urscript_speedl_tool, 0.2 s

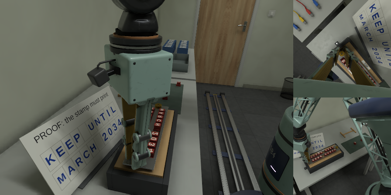R -18 302 326, 0 100 0, -49 0 87, 24. Base. Camera 413, 1 43 90, 100 -3 0

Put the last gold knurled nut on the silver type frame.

speedl(in_tool([-0.002, 0.015, -0.002, 0.02, 0.00, 1.57]), a=5)
rq_move(228)
set_base([0.000, 0.000, 0.00])
